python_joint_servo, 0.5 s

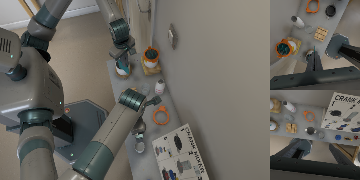R joints -24 136 40 117 -50 78 -132, 470 -294 297, 0 0 -100, 0 -100 0, 128. L joints 128 22 -113 113 -59 72 20, 500 61 220, 1 0 -100, -85 -53 0, 2. Torso joints 609. Camera 449 -485 1062, 7 41 -91, 97 -24 -3
right.servo_j([-0.421, 2.365, 0.699, 2.039, -0.877, 1.361, -2.306])
right.gripper.move(0.128)
left.servo_j([2.241, 0.391, -1.979, 1.964, -1.033, 1.252, 0.343])
left.gripper.move(0.002)
torso.move(0.609)

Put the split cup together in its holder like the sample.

right.servo_j([-0.421, 2.365, 0.698, 2.039, -0.878, 1.361, -2.306])
left.servo_j([2.173, 0.575, -1.965, 2.079, -1.149, 1.313, -0.197])
left.gripper.move(0.000)
